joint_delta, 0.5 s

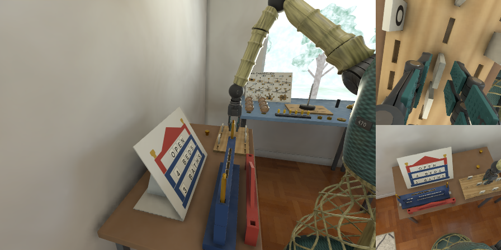R joints 144 33 -15 123 -54 -20 -61, 529 -477 58, -1 0 -100, -99 15 1, 30. Torso joints 614. Camera 671 581 515, 13 -91 -39, -99 -13 -2

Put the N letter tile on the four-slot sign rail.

R473495501495494524508500
